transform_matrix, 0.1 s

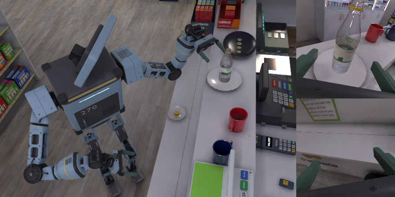R 436 19 160, 32 79 -53, 92 -39 -1, 110. L 277 671 455, 95 3 -30, 3 -100 -1, 110. Camera 1151 -162 1469, -61 27 -75, 51 85 -10
right matrix: 0.211 0.923 0.323 0.436 0.484 -0.386 0.785 0.019 0.849 -0.009 -0.528 0.160; gripper: 0.110
left matrix: 0.305 0.032 0.952 0.277 0.002 -0.999 0.033 0.671 0.952 -0.008 -0.305 0.455; gripper: 0.110

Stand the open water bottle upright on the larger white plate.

right matrix: 0.212 0.922 0.323 0.436 0.485 -0.386 0.785 0.019 0.848 -0.010 -0.529 0.159
left matrix: 0.306 0.031 0.952 0.259 0.001 -0.999 0.032 0.670 0.952 -0.008 -0.306 0.466
